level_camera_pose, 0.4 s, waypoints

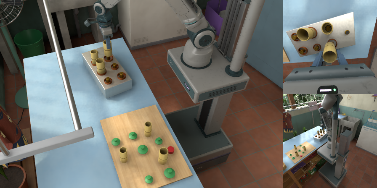R -185 905 1198, 1 100 -1, -34 1 94, 44. Base. Camera 1896, 0 74 67, 100 0 0
R454726550501600499466501594044 B500500500

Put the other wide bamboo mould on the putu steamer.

R453727552500600499466501594034
